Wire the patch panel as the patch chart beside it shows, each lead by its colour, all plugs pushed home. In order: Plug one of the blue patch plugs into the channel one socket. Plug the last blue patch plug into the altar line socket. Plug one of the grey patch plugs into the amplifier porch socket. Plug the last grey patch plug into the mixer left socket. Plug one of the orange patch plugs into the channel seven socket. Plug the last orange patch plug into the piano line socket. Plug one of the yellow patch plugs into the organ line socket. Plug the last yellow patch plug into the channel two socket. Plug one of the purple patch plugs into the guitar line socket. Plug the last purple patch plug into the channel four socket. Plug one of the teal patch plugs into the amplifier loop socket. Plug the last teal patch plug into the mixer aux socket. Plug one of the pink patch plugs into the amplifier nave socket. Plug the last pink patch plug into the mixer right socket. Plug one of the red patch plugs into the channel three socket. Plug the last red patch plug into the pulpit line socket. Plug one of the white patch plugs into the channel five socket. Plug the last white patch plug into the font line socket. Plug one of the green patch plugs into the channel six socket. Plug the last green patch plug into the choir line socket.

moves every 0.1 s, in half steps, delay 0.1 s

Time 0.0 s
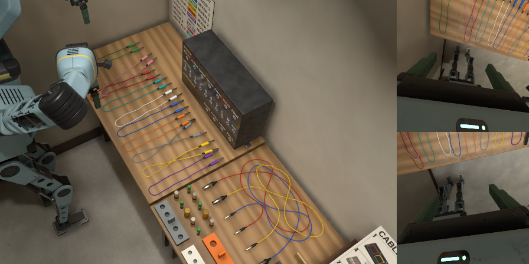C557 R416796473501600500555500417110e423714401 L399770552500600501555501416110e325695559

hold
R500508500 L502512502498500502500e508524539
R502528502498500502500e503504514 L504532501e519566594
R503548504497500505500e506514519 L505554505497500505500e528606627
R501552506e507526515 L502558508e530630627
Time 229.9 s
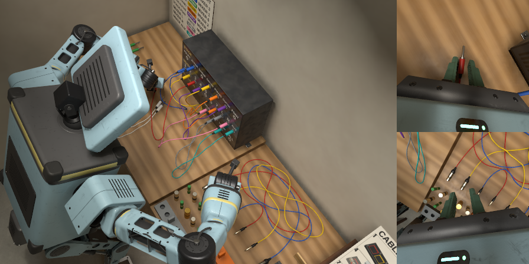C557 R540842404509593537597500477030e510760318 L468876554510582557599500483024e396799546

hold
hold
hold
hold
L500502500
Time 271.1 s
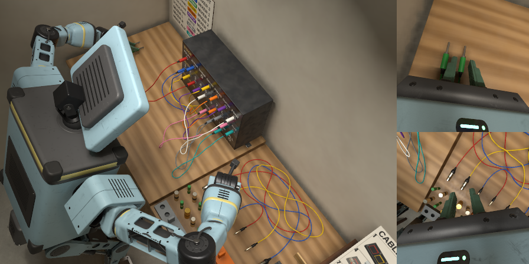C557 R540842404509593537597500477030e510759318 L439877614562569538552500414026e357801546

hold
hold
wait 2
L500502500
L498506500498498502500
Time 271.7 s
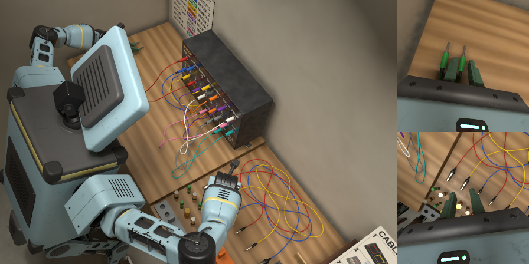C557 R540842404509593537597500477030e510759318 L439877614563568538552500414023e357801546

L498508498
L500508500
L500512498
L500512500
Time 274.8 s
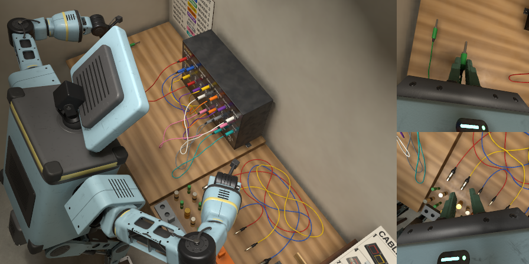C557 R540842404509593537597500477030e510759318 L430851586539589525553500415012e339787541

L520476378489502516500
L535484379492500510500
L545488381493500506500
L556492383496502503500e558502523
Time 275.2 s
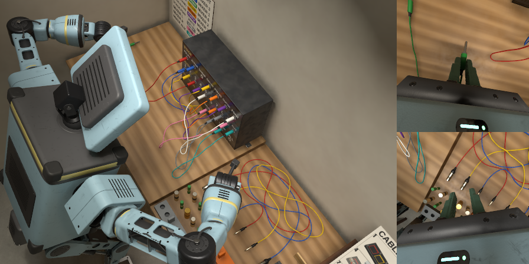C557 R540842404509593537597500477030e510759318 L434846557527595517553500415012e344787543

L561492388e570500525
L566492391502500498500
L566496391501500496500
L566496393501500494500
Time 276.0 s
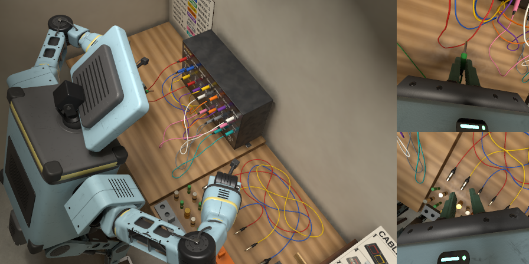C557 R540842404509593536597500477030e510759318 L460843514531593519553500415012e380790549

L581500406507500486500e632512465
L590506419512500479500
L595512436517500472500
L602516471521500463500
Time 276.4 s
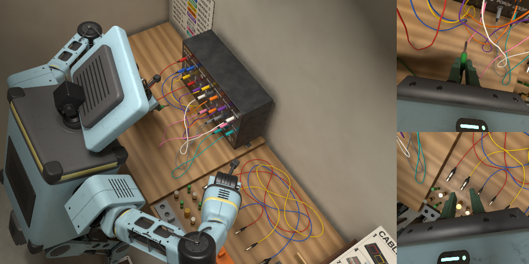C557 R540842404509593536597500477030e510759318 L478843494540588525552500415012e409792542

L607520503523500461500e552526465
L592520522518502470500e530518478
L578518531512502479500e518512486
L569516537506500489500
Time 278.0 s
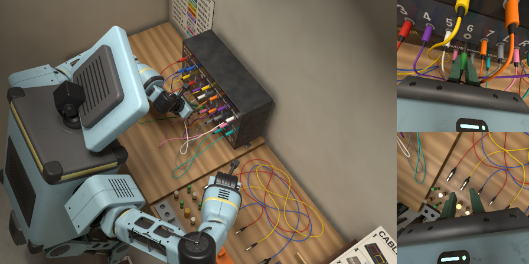C557 R540842404509593537597500477030e510759318 L517851502563568538552499415012e426798531

L516498511
L521500512
L523500514
L524498518
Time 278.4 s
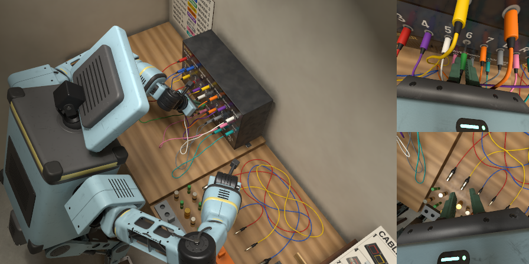C557 R540842404509593537597500477030e510759318 L521850504562568538552500415012e427798531

L524498516
L526500519
L526500519
L529500521
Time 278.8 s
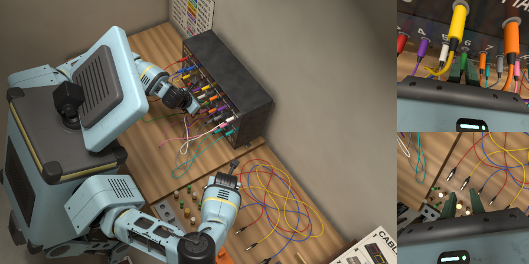C557 R540841404509593537597500477030e510759318 L525850506562569537552500414012e429799529

L524500520
hold
hold
L510498510e504492499
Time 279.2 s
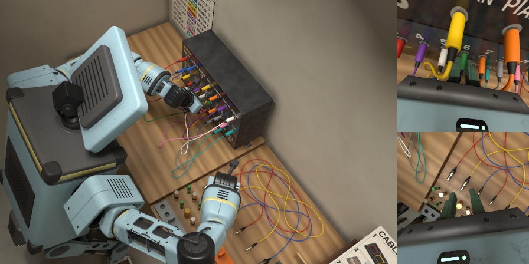C557 R539841404509593537597500477030e510759318 L526850507563569537552500414012e429799529

L503498505e500492502
hold
L503498505
hold
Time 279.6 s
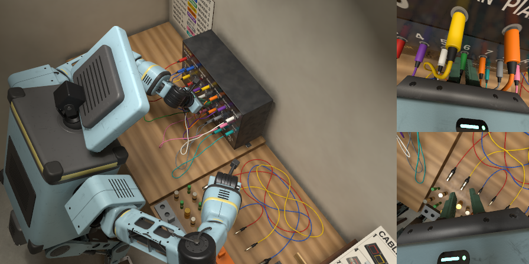C557 R540842404509593537597500477030e510759318 L526850507563568537552500414012e429798529

hold
L500500500500500500500
hold
hold
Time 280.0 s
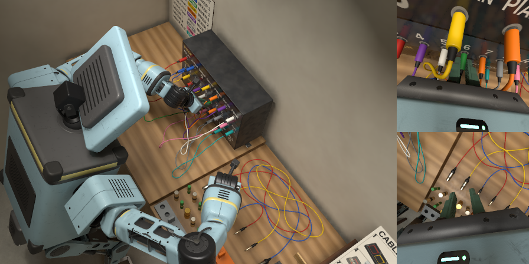C557 R540842404509593537597500477030e510759318 L526850507563568537552499414012e429798529

hold
L500500500500500500500
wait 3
L500500500500500500518
hold
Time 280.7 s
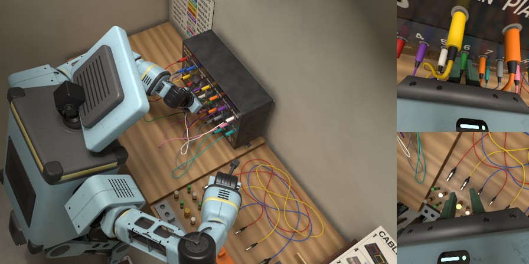C557 R540842404509593537597500477030e510759318 L526850507563568537552499414022e429798529

hold
hold
hold
L491490496500498502500
L475470489500496502500
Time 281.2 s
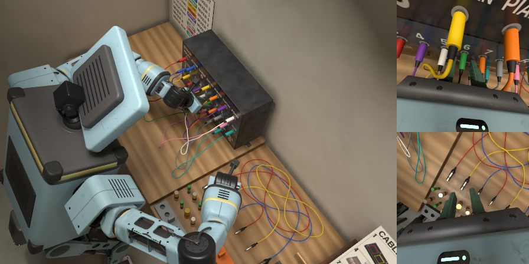C557 R540842404509593537597500477030e510759318 L526850507563568538552499415030e428798530

L453456481497494507500
L426454478492490512500e480468520
L404460481486486519500e472466524
L389472484479482529500e465472528
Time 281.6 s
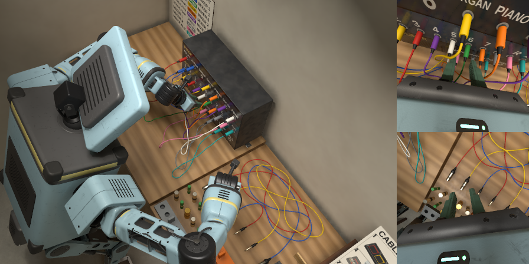C557 R540842404509593537597500477030e510759318 L514841503557573538556499417030e426794532

L380480490476480531500e459480529
L376482494476478531500e453484530
L377486508477474527500e443488532
L378494525480470522500e429494535
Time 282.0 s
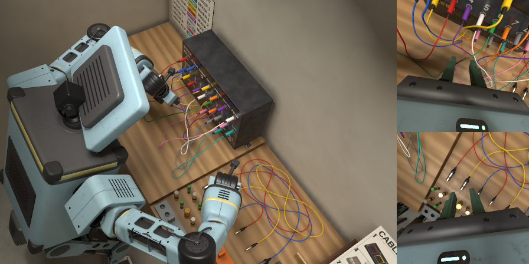C557 R540842404509593537597500477030e510759318 L485836502532590531570499429030e413789540

L385506546485466515500e415502535
L393512565490462510500e403504534
L404520579495458505500e398508529
L413524587500458502500e398506521
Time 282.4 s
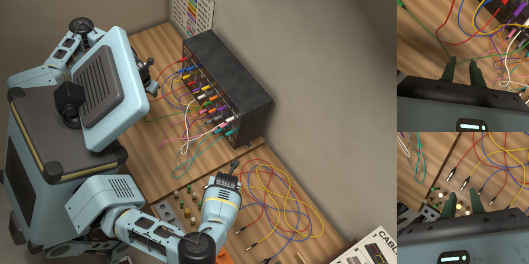C557 R540842404509593537597500477030e510760318 L465838512519594529585500447030e399789546

L423528593504458499500
L430530600508458498500
L433532601512458500500
L435532603512458500500
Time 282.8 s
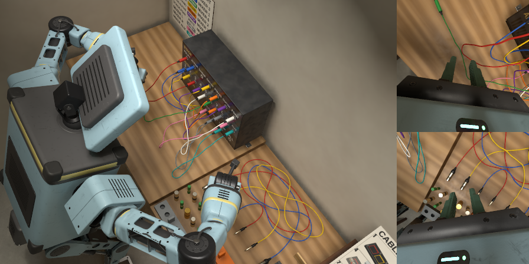C557 R540842404509593537597500477030e510759318 L447845536508592538598500480030e373791549

L437534602512458500500
L439534602514458499500e446500495
L441536602515460501500e462498495
L445538601515460501500e477500497
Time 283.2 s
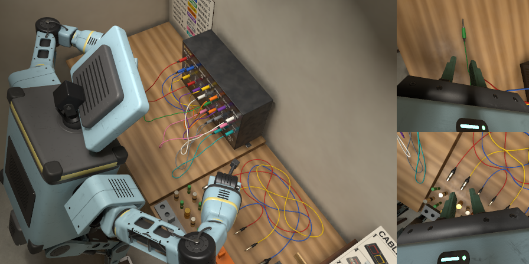C557 R540842404509593537597500477030e510759318 L434853558495588547599500511030e362792548

L461540589513466502500e491510498
L478536572513476504500e508514500
L499546555511484504500e529518502
L519560545509490502500e546526503
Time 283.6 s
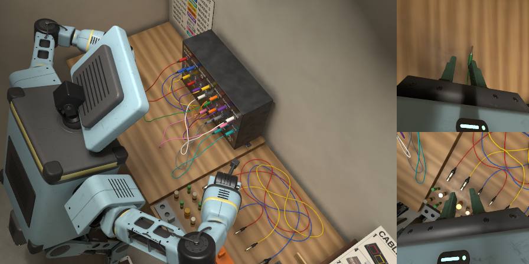C557 R540842404509593537597500477030e510759318 L428860573483584552596501529030e361793548

L530562537506494501500e549526502
L531560524
L523538514
L511516504
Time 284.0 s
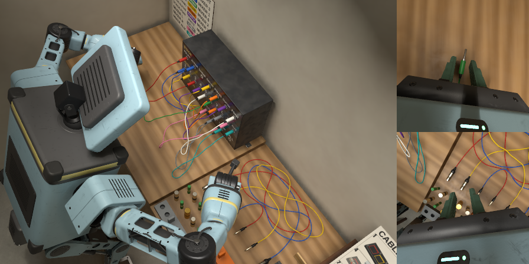C557 R540842404509593536597500477030e510760318 L434874580480582554594501533030e373800548

hold
hold
L500500500500500500494
L502502500500502500500
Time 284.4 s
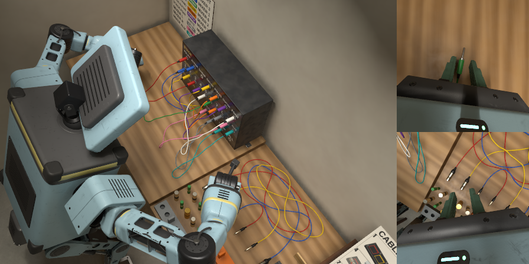C557 R540842404509593537597500477030e510760318 L434874580481582554594500533030e373800548

L501506496
L501510494500502500500
L501510494502502500500
L501510494502504500500
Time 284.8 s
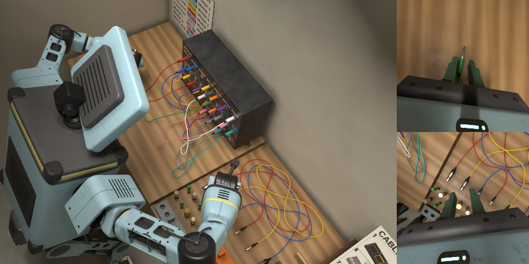C557 R540842404509593537597500477030e510760318 L434876579482582555595500532024e373801548

L501512496500502500500
L500512500
L500512500
L500510500
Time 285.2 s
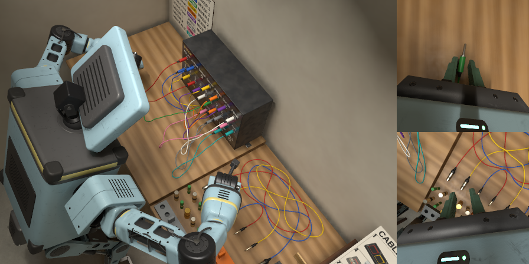C557 R540842404509593537597500477030e510760318 L434878579482582555595500531024e373802548

L500510500
L500512500
L500512500
L500512500
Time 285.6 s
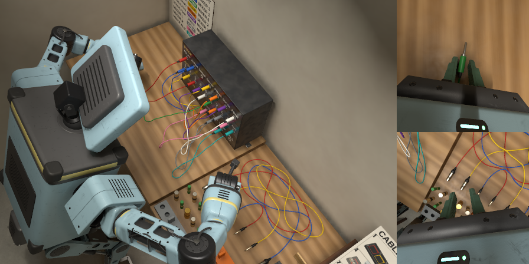C557 R540842404509593537597500477030e510760318 L434880579482582555595500531024e374803548

L500512500
L500512500
L500500500
hold
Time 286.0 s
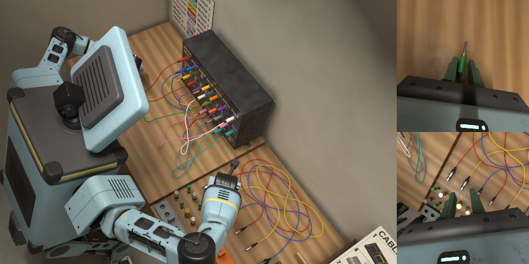C557 R540842404509593537597500477030e510760318 L435881579482582555595500531024e374803547

hold
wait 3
L500500502500500500476
hold
hold
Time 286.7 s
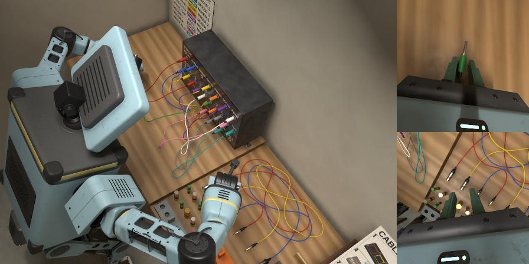C557 R540842404509593537597500477030e510760318 L435881579482582555595500531024e374803547

hold
hold
hold
L498476498
L493450495
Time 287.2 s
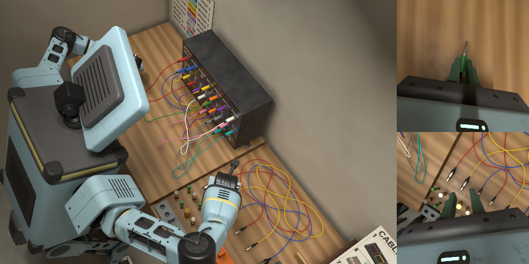C557 R540842404509593537597500477030e510760318 L435881579482582555595500531013e374803547

L479432486
L466428474498502500500
L469422459498508498500
L481426445494516499500
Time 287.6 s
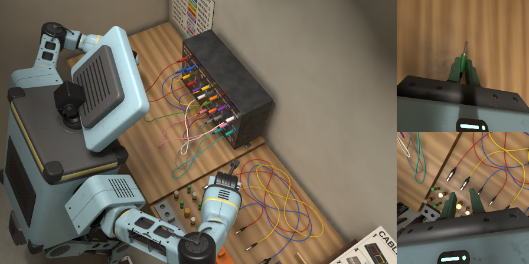C557 R540842404509593537597500477030e510760318 L429864574485582555596499528013e363796548

L502442438492522500500
L521458434490526500500
L539458423487534498500e507484503
L551454410487542498500e517482505
